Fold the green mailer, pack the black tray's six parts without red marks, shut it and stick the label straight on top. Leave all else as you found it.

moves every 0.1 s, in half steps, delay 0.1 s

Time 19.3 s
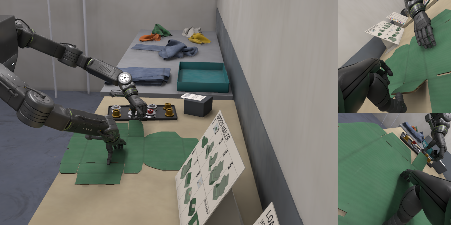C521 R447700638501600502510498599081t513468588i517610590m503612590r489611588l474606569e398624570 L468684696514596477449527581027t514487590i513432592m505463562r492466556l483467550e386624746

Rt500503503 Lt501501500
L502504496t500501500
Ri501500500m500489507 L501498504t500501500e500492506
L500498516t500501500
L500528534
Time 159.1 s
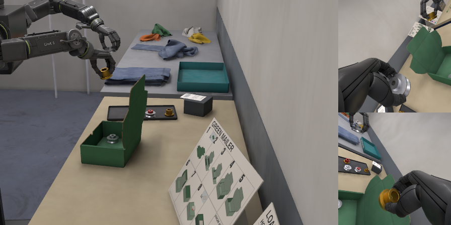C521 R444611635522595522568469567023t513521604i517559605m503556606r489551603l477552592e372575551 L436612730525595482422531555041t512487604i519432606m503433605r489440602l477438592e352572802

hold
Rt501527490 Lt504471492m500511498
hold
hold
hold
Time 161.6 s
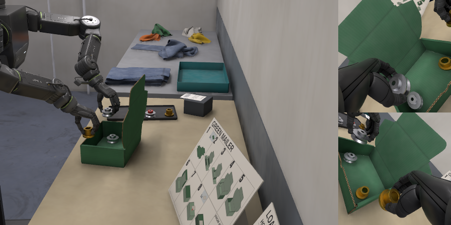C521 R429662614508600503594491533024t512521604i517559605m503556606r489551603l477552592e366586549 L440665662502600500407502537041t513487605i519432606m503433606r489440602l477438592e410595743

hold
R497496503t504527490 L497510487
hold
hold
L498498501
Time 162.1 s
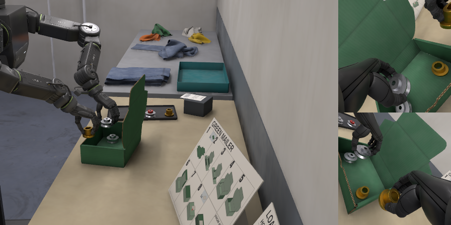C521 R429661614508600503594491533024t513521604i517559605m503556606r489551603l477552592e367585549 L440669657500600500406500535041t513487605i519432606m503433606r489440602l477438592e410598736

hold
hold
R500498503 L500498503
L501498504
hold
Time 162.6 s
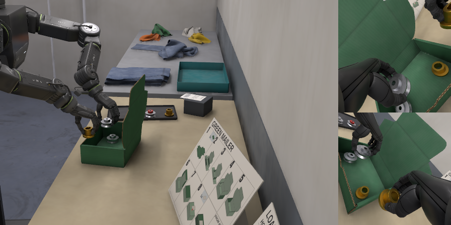C521 R429662614508600503594491533024t513521604i517559605m503556606r489551603l477552592e367586549 L440669657500600500406500535041t513487605i519432606m503433606r489440602l477438592e410598736

hold
hold
hold
L498536501
L498572501e490542482
L497602500e484560474
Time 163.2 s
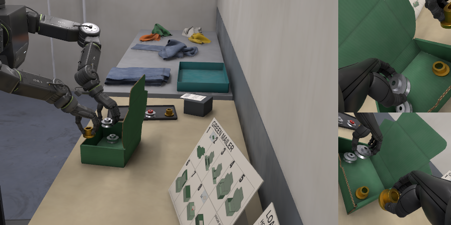C521 R429662614508600503594491533024t513521604i517559605m503556606r489551603l477552592e367586549 L440672657500600500406500535041t513487605i519432606m503433606r489440602l477438592e409601736

L497606500e481562471
L496588501e482554479
L496564501e486540483
L497544503
L497532503
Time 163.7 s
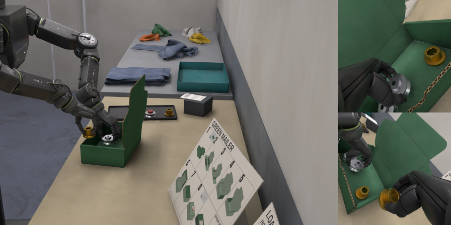C521 R429662614508600503594491533024t513521604i517559605m503556606r489551603l477552592e367586549 L440690657500600500406500535041t513487605i519432606m503433606r489440602l477438592e406611731

Rt501527490 L497522503
hold
hold
hold
hold
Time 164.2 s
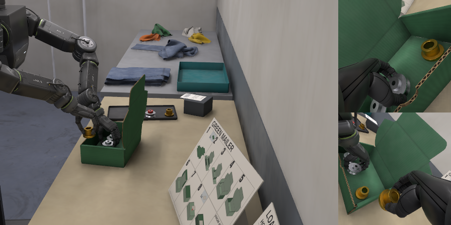C521 R429662614508600503594491533024t512521604i517559605m503556606r489551603l477552592e367586549 L440694657500600500406500535041t513487605i519432606m503433606r489440602l477438592e405613731

hold
L498500501500498500500t501485498i499510499m501505499
Lt500499500i500501500m500501500
L498498501500496500500t500501500i500499500m500499500r500499500l500499500
L497498503500496500500t500501500i500498500m500498500r500498500l500498500
L497498503500496500500t500501500i500498500m500498500r500497500l500497500
L497494503t500502500i500497500m500497500r500496500l500496500
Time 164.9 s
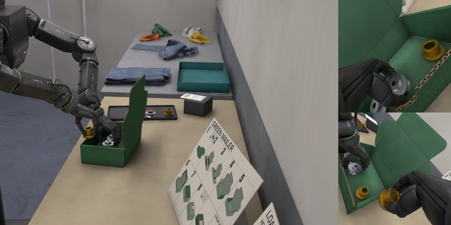C521 R429662614508600503594491533024t512521604i517559605m503556606r489551603l477552592e367586549 L440694657500600500406500533046t513490605i519430606m503431606r489439602l477437592e405613730

L498472501500500500500t500508500i500492500m500493500r500488500l500488500
L498442501500506500500i499494500r500488500l500490500
L498412501t500505499i499498499m500497499e521442522
R499500508500502500500t503527490m501488495 L498390504t500501499l500498499e523430528
R510508543500514503500 L500382513499504498500t500499500m501500500e523420533
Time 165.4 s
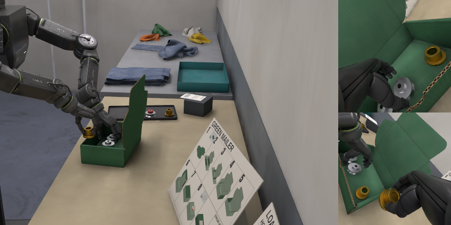C521 R429662614508600503594491533024t512521604i517559605m503556606r489551603l477552592e367586549 L440685657500600500406500535059t513497604i518424605m503425605r489425602l477425592e408606734

R523518583498526507500 L499384527499508498500i500501500
R531524615498536510500 L504404557497518497500
R534530628498542510500 L507424586496528495500l500497499
R533540626498542510500e642552619 L506442607496534493500e476440620
R527554613498538507500e617556621 L506450615496536493500e462440623
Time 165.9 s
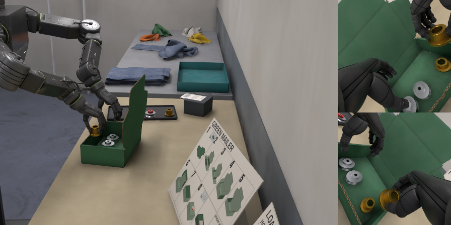C521 R435667632503600501599497514024t512521604i517559605m503556606r489551603l477552592e393593564 L442665666503600499411503545058t513496605i518426605m504425606r489425602l477426592e408592750

R517580580498526504500e577558597 L504454617496538493500e457438620
R508604543e539566572 L505456611495536494500e450440608
R500606516e513564547 L503468581496526495500e461454575
R497596503e502552530
R496574498e500538521
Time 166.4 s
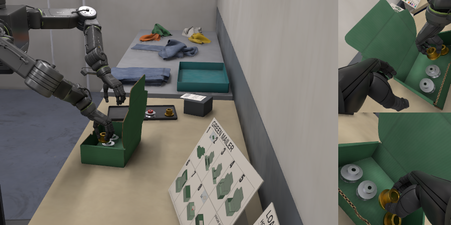C521 R438684645500600500600500499023t512521604i517559605m503556606r489551603l477552592e403605579 L443657687507600494423509564058t513496605i518426605m504425606r489425602l477425592e400582769

R497554497
R497532497
hold
hold
hold
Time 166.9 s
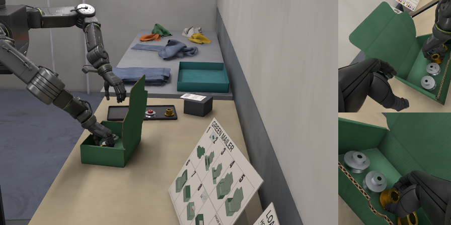C521 R438694644500600500600500499023t512521604i517559605m503556606r489551603l477552592e403609581 L443656688507600494424509565058t513496605i518426605m504425606r489425602l477425592e400581770

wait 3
R497500500500498500500t502514496i500491498m500494498
Rt499500500i500499500m500499500 L497494505
R497500500500496500500t500499500i500501500m500501500r500501500l500501500 L492470528497498497500
R497498500500496500500t500499500i500502500m500502500r500502500l500502500 L487442556495498494500
R498498501500496500500t500499500i500502500m500502500r500503500l500503500 L483420577492496491500
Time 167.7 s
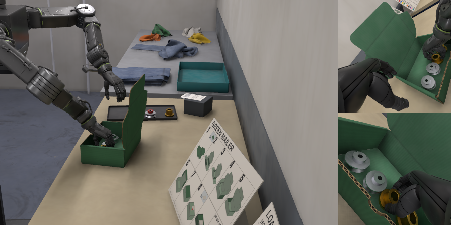C521 R438694644500600500600500501027t512519604i518560605m503557606r489551603l477552592e403609581 L443654690508600494424510564058t513496605i518426605m504425606r489425602l477425592e397579774

R498492501500496500500t500498500i500503500m500503500r500504500l500504500 L483410585491496489500
R498464501500500500500t500492500i500508500m500509500r500511500l500512500 L481408586491494489500e415448576
R498428501500506500500t500491500i500509500m500510500r500516500l499513500 L481408586491494489500
R499392498i500506500l500511500 L481408586494494490500
R499372498502502499500t500497500i500501500l500507500e500432466 L483408585492496491500
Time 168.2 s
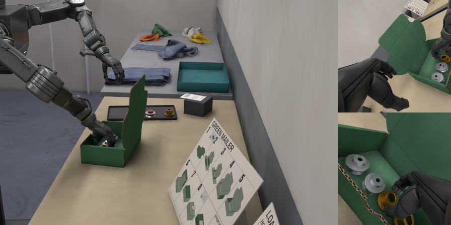C521 R438687644500600500600500500044t512511605i518569606m503567606r489565603l477566592e403604578 L440636707516598488423519560058t513496605i518426605m504425606r489425602l477424592e379570790

R500366494503486495500e490424457 L483408585492496491500e393484556
R504368489505472490500e474422444 L483408585492496491500e390506553
R507372484506462485500e457426434 L481408586491494489500e388520547
R507374481507456484500e445428431 L482412581494496490500e399524538
R506374479506454482500 L485436557495496494500e428516524
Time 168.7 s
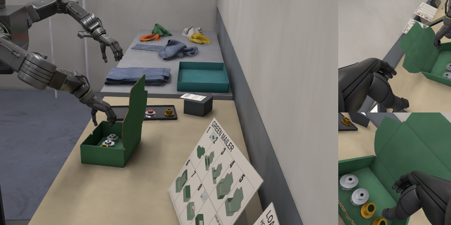C521 R439661643506600503599494514047t512509605i518569606m503569606r489569603l477571592e397589567 L437617725523596484422528556058t513496605i518426605m504425606r489425602l477424592e356570800

R506374479506454482500 L490464532
R509374479509454482500 L496486511499500498500
R509376479509454482500 L500496503
R509374479509454482500
R509374479509454482500e433460467
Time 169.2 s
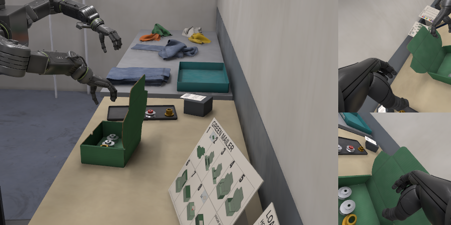C521 R441635639516598511588481545047t512510605i518569606m503569606r489569603l477571592e382579555 L436611730525595482423531555058t513496605i518426605m504425606r489425602l477424591e352571802

R510374481509454482500e443466472
R509380482509456482500e453474482
R507412486507468486500e470482489
hold
hold
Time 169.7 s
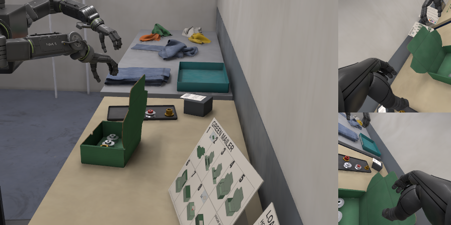C521 R443613636522595521569470566047t512510605i518569606m503569606r489569603l477571592e373574551 L436611730525595482423531555058t513496605i518426605m504425606r489425602l477424591e352571802

hold
hold
R497498500
hold
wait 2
B503506498
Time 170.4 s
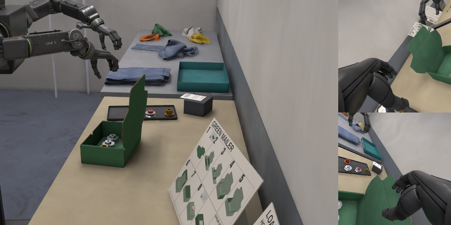C521 R443612635522595522567469567047t512510605i518569606m503569606r489569603l477571592e373573551 L436611730525595482423531555058t513496605i518426605m504425606r489425602l477424592e352571802

B510516495
B517526491
B523536488
B527544485
B531550483
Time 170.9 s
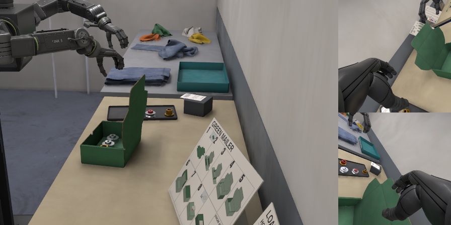C521 R451612647523595521570469564047t512510605i518569606m503569606r489569603l477571592e377573565 L446611742525595481425531558058t513496605i518426605m504425606r489425602l477424591e365571817

B533553482
B534554481
B533552482
R497498500 B531548483
B527543485
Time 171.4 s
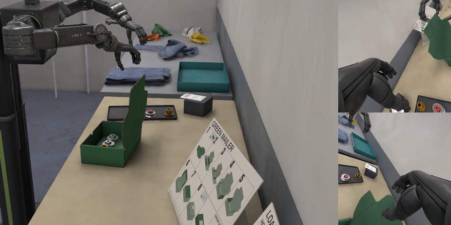C521 R465612668524595519574469560047t512510605i518569606m503569606r489569603l477571592e385573591 L467612763523595479429531563058t513496605i518426605m504425606r489425602l477424592e390571843

B522535488
B515525492
B508514495
hold
hold
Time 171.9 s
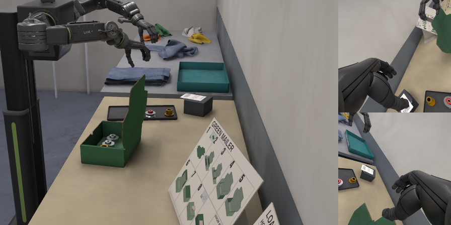C521 R471612677525595519576469558047t512510605i518569606m503569606r489569603l477571592e388574601 L476612772523595479431531565058t513496605i518426605m504425606r489425602l477424591e401571853

hold
hold
hold
hold
hold
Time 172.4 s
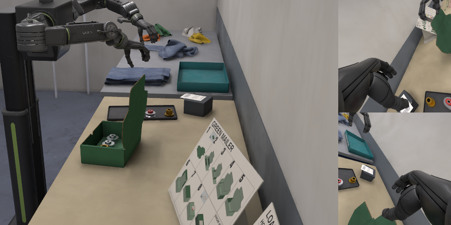C521 R471612676524595519576469558047t512510605i518569606m503569606r489569603l477571592e389573601 L476612771523595479431531565058t513496605i518426605m504425606r489425602l477424591e401571853

hold
hold
hold
hold
hold
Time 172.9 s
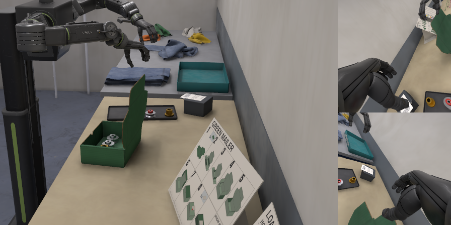C521 R470612676525595519576469557047t512510605i518569606m503569606r489569603l477571592e389573601 L475611771523595479431531565058t513496605i518426605m504425606r489425602l477424591e401571853

hold
R491524536496488501500t500496500i500504500m501504500r500504500l500505499 L517534486505508503500i500501500r500503500l500501500
R487550571491474505500t500490500i500510500m501510500r500510500l500507498 L538570471511518507500t500493500i500504500m500502499
R483570601488464507500l500506498 L555600459515524511500t500498500i500502500m500502500r500502500
R485578609488460507500 L562610456517528511500t500495500i500504500m500502500
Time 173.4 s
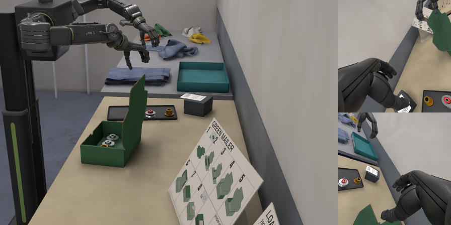C521 R469618685521596517570473566063t512502605i518577606m504577606r489578603l477577591e397572604 L480620767518597482435526571052t513492605i518428605m504426605r489428602l478428593e410569848

R482580615488460507500e610494556 L562612456517528511500t500501500i500499500l499500500
R477580616487460506500l500501500 L559612455516528510500i500499500m500501500e606520421
R474580616487460506500 L559610455516528510500e599540419
R476578614487460506500 L559610455516528510500l500499500e593558414
R479580615488460507500 L559614455516526510500l500499500e586574409
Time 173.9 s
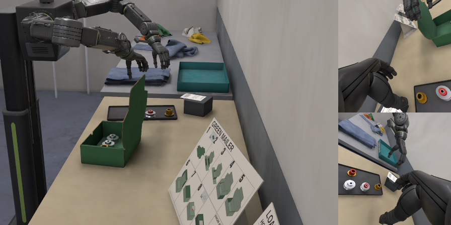C521 R465634708511599513549483586067t512499604i518579606m504579606r489579603l477579590e420572617 L493643759506599491449511585052t513493605i518428605m504428605r489428602l478430593e432574833

R479580615488458507500 L556618455515526508500
R480580616488458507500 L546620461514522507500l500498499
R477578616487460506500 L534624469510518505500
R477580616487460506500 L519630482
R478582613488462505500 L506626492503504500500l500499500e510590444
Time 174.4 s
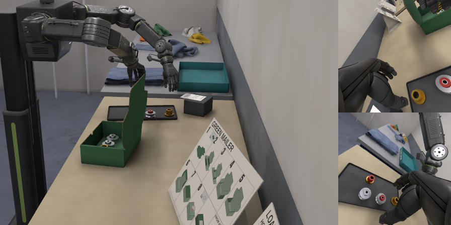C521 R461651731503600505523494597067t512499604i518579606m504579606r489579603l477578590e439576641 L502668752499600499462500593052t513493605i518428605m504428605r489428602l478430593e443592817

R480594598490466503500 L500592497l499495499
R485608578493474504500 L497550500
R489622549496482501500 Ll499497499
R494624524e497606547
R495592507e490586519 L497500497l499499500
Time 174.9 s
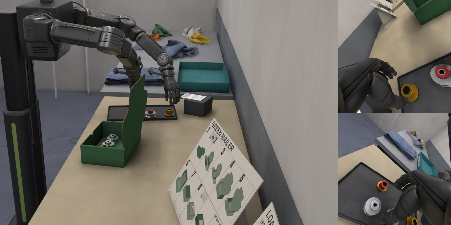C521 R459673746500600500505500600067t512499604i518579606m504579606r489579603l477578590e445591660 L502680752500600500462500593052t513493605i518428605m504428605r489428602l477426592e443600812

R497552500e491552505
R497520497e496522501
hold
hold
hold
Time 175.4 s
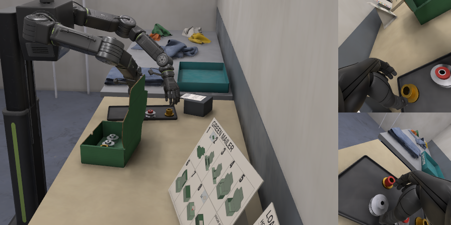C521 R458680746500600500505500600067t512499604i518579606m504579606r489579603l477578590e444598661 L502680752500600500462500593053t513493605i518428605m504428605r489428602l476425592e443600812

hold
hold
R497498497 L497498497
hold
hold
L496496498
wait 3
R496526498 L497524500
R496552498e487550506 L497550500
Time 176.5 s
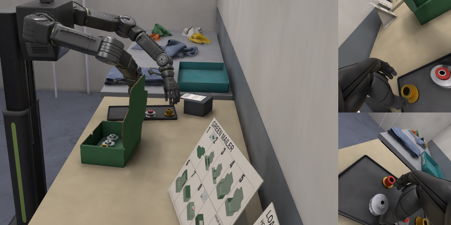C521 R459680745500600500505500600067t512499604i518579606m504579606r489579603l477578590e443598661 L502680751500600500462500593053t513493605i518428605m504428605r489428602l476425592e443600812

R496574498e479572510 L497572500
R497576500 L497574500
R497556500 L497554500
R497530500
hold
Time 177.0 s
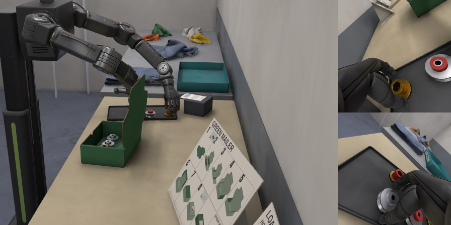C521 R459693745500600500505500600067t512499604i518579606m504579606r489579603l477578590e440609663 L502693751500600500462500593053t513493605i518428605m504428605r489428602l476425592e441610807

hold
hold
Rt500503500i500498500m500498500r500498500l500494502 Lt500498500i500503500m500503500r500503500l501502500
Rt500508500i500493500m500492500r500493500l500487502 Lt500492500i500509500m500508500r500508500l501507500
Rt500512500i500489500m500489500r500489500l500485501 Lt500489500i500512500m500512500r500512500l500511500
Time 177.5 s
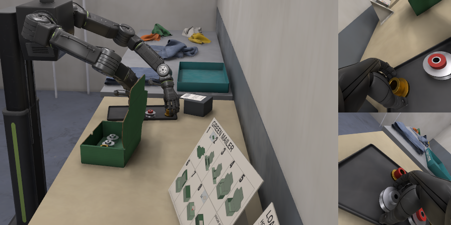C521 R458694745500600500505500600061t512502605i518576606m504576606r489577603l477572592e440610663 L502693752500600500462500593047t513491605i518431605m504431605r489431602l477429592e441610807

Rt500512500i500489500m500488500r500489500l500489500 Lt500489500i500512500m500512500r500512500l500510499
Rt500511500i500489500m500488500r500488500l500497500 Lt500489500i500512500m500512500r500512500l500510500
Rt500499500i500496500m500499499r500495500l500501500 Lt500489500i500505500m500506500r500505500l500510500
Rt501511499i500496500m500498499r500497500 Lt500496499i500502499m500501499r500505500l500506500
Rt502524495i500491498m500496498 Lt501485495i499507497m500504497r500502500
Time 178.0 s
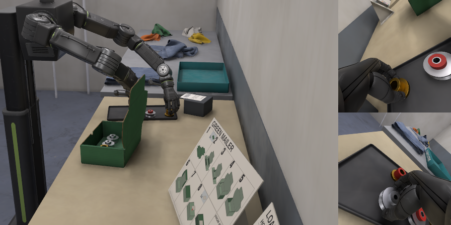C521 R458694745500600500505500600045t512509605i518566606m504567606r489563603l477564592e440610663 L502693752500600500462500593027t513481606i518442606m504442606r489445602l477445592e441610807

Rt503532492i499486497m500493498 Lt502474490i499513495m500507496
Rt502529493m500492498 Lt503472489i499515496m500509497
Rt502529492i499480496m500488497r500497500l500497500 Lt502473490i499516496m500511497r500501500l500501500
Lt501482494i499512497m501510497r500502500l500502500
R496496498500498500500l500498500 L497494500500498500500t500484495
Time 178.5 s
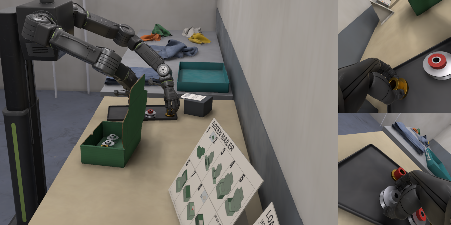C521 R458694745500600500505500600042t513513604i517568605m503567605r489561603l477562592e440610663 L502693752500600500462500593023t514478604i518443605m503441606r489448602l477446592e441610807

R497476500 L497476500t500483495
R497450500500502500500 L496450501
R497412500502506499500 L485416510497496497500t501481494e501432551
R496382498504512499500 L467388520492490494500t501481494i500510497m500509497e493406579
R493364498504514499500 L456372529488482492500t501479493i500511497m500510497
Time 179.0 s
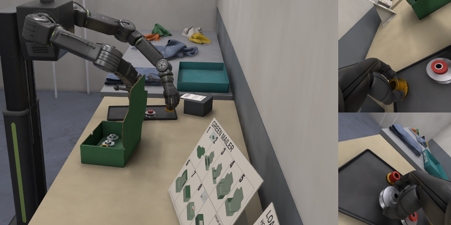C521 R459682745501600501507499600042t513513604i517568605m503567605r489560603l477561592e442602659 L501683753502600499460502591023t513479604i518444605m503441606r489449602l477447592e442601814

R493356498504514499500e508418457 L448366531488480492500t501476491i499513496m500511496
R494352500506514498500e505418462 L446364532486478493500t502474490i499514495m501512496
R496352498506514498500e500420466 L443364532486478493500e447396576
R496352495506516498500e497422469 L445364531485478494500e432430581
R498354491506516498500e492424465 L445364531485480492500e414466588
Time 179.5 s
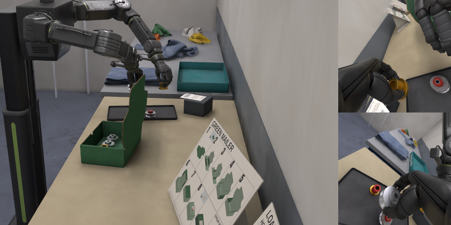C521 R459653745503600504518495598042t513513604i517568605m503567605r489560603l477561592e443586651 L491656760509599490447513584022t513478604i519445605m503441606r489448602l477447592e433577832

R499356480506520498500e485424458 L448364531485480492500
R502360465506522498500e476428447 L449364533487478490500
R505370441507526496500e463434432 L448366531488478492500
R508384420509530495500e449444415 L448366531488478492500
R512404396512534495500 L449366530488478492500
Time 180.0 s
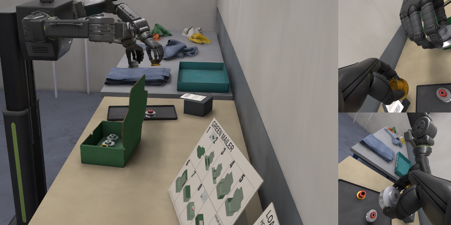C521 R460625738507599509534490594042t513513604i518568605m503567605r489560603l477561592e437572639 L482628767517597483436524573022t513478604i519445605m503441606r489448602l477447592e413573847

R516424379513536494500 L451372528488480492500
R519446367513536494500 L463408521490486495500
R521464360510536494500t501529492m501488498
R521478354510536494500e389516400
R523486353510538494500e385514414
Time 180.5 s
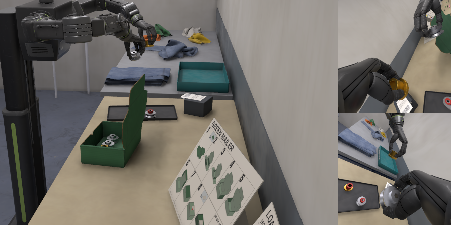C521 R464614712514598515555479581042t512513604i518568605m503567606r489560603l477561592e418571616 L475612771523595479431531565022t513478604i519445605m503441606r489448602l477447592e402573853

R523490353512538495500 L499496498m501513495r501505498
R520490353512536495500
R520490353510536494500
R519492361510534494500
R514494399506526495500 Lr500502499
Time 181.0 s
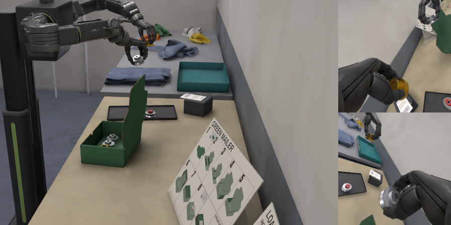C521 R469612683523596519572471562042t511513604i518568605m503567606r489560603l477561592e394575603 L475611770522595479431531565022t514478604i519445605m503442606r490450602l477447592e402573853

R508496444
R502498477
hold
hold
hold
